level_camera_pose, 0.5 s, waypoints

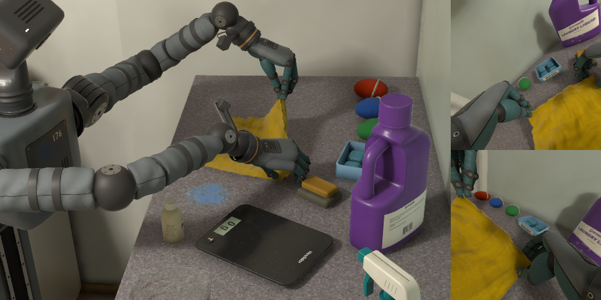R 88 860 1377, 16 90 40, 97 -22 11, 31, tips 15 26 124, 21 72 125, 4 71 125, -13 69 121, -27 71 109. L 98 762 1560, 15 99 -3, -96 15 25, 0, tips 14 -41 126, 22 -49 125, 4 -48 126, -13 -47 121, -28 -49 110. Camera 879, -2 50 86, 100 5 0
R522715594516590540597478511031t500500500i500500500m500500500r500500500l500500500 L524690640515599497404515525000t500500500i500500500m500500500r500500500l500500500

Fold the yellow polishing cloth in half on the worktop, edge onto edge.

R521715594521591537596474510015t501512498i500493499m500496499r500497500l500497500 Lt503478493i499510496m500505497r500499500
